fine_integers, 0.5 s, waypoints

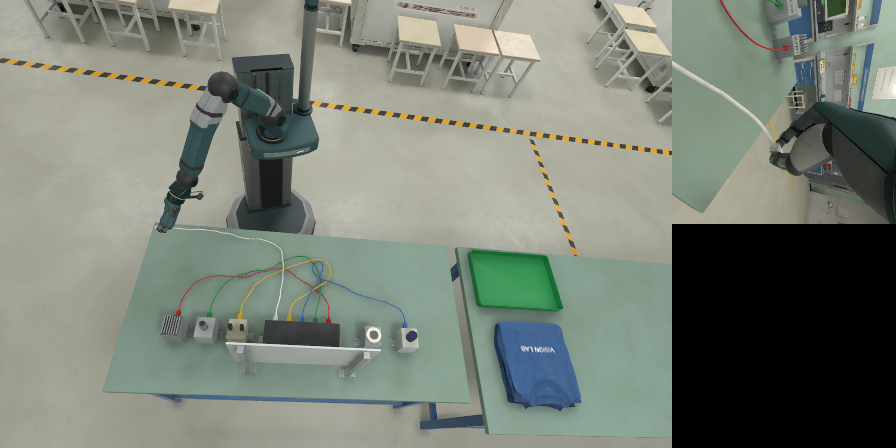R 384 -506 946, -18 -57 -80, 95 -30 0, 2, tips 15 35 124, 18 59 126, 6 45 62. Base. Camera 1207 -237 2248, -45 26 -85, 30 95 14
38401,-50650,94555,21514,15784,-7134,196,1509,3507,12376,1838,5884,12629,629,4520,6236,0,0,0

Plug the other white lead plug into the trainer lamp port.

38563,-50613,94668,21519,15791,-7125,0,1909,5106,11876,1937,3988,11891,630,4529,6218,24,0,0
